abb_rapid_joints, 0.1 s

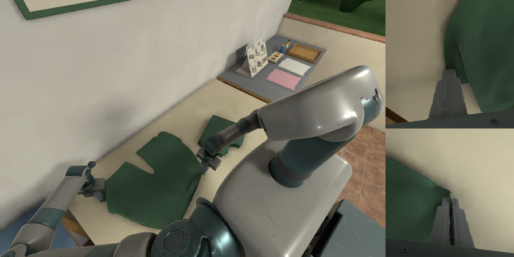R joints 43 39 -86 131 -136 89 170, 350 -128 35, 2 8 -100, -99 -16 -4, 3. L joints 55 52 -80 88 69 -72 8, 583 389 15, 0 0 -100, -49 -87 0, 0. Torso joints 836. Base. Camera 58 263 955, 48 -45 -75, -64 -77 5
T_ROB_R: MoveAbsJ [42.7,39.4,-85.5,131.2,-135.9,88.8,169.7], vmax, fine, tool0;
T_ROB_R: g_MoveTo 3.3;
T_ROB_L: MoveAbsJ [55.3,51.9,-80.0,87.8,69.0,-71.9,8.3], vmax, fine, tool0;
T_ROB_L: g_MoveTo 0.0;
Set_torso [836.4];
Set_base [0.0,0.0,0.0];

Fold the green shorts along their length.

T_ROB_R: MoveAbsJ [42.8,39.4,-85.4,131.1,-135.7,88.9,169.6], vmax, fine, tool0;
T_ROB_R: g_MoveTo 0.0;
T_ROB_L: MoveAbsJ [56.0,51.5,-80.7,85.3,69.6,-71.3,-2.1], vmax, fine, tool0;
